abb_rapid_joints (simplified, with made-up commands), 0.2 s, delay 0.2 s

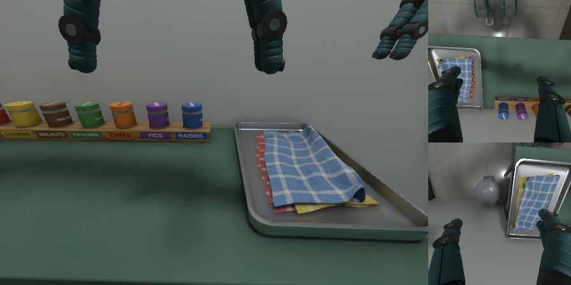R joints 90 92 -51 118 -75 97 139, 421 -314 198, 1 1 -100, -3 100 1, 126, tips 0 -75 146, 12 74 146, -12 74 146. L joints 127 49 -80 122 109 -82 5, 343 19 189, 1 0 -100, 9 100 0, 126, tips 0 76 146, 12 -74 147, -12 -74 147. Torso joints 423. Base. Head -3 27. Camera 193 -5 185, 89 -5 -45, -5 -100 0
T_ROB_R: MoveAbsJ [90.3,92.2,-51.3,117.7,-75.0,96.5,138.8], v10, fine, tool0;
T_ROB_R: g_MoveTo 126.1;
T_ROB_R: Set_thumb [0.0,-75.5,145.5];
T_ROB_R: Set_index [11.5,73.9,146.5];
T_ROB_R: Set_middle [-11.5,74.0,146.3];
T_ROB_L: MoveAbsJ [127.3,48.6,-79.7,121.8,109.1,-82.1,4.5], v10, fine, tool0;
T_ROB_L: g_MoveTo 126.1;
T_ROB_L: Set_thumb [0.0,75.6,145.8];
T_ROB_L: Set_index [11.5,-74.2,146.6];
T_ROB_L: Set_middle [-11.5,-73.9,146.7];
Set_torso [422.8];
Set_base [0.0,0.0,0.0];
Set_head [-3.0,27.0];

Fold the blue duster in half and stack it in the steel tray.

T_ROB_R: MoveAbsJ [88.5,97.6,-50.5,121.7,-72.4,94.8,136.4], v150, fine, tool0;
T_ROB_R: Set_thumb [0.0,-75.1,145.5];
T_ROB_R: Set_index [11.5,73.8,146.5];
T_ROB_R: Set_middle [-11.5,73.9,146.3];
T_ROB_L: MoveAbsJ [125.0,55.8,-78.7,126.4,109.7,-83.0,2.2], v150, fine, tool0;
T_ROB_L: Set_thumb [0.0,75.8,145.6];
T_ROB_L: Set_index [11.5,-74.3,146.3];
T_ROB_L: Set_middle [-11.5,-74.3,146.5];
Set_torso [425.6];
Set_base [0.0,0.1,0.0];
